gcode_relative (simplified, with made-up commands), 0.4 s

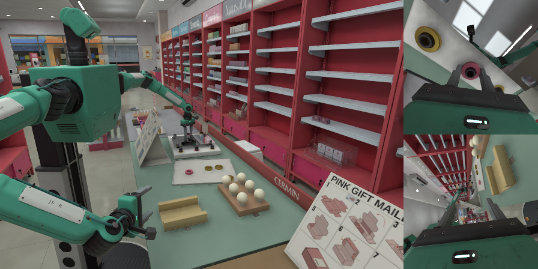R 412 -349 183, 22 96 -16, 1 -17 -99, 74. L 383 780 48, 0 0 -100, -67 -74 0, 44. Base. Camera 646 -1005 618, -8 95 -30, 100 8 -2

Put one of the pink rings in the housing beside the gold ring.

T2 G91 G1 X0.0 Y-0.1 Z0.1 A0.0 B0.0 C0.0 S55.6
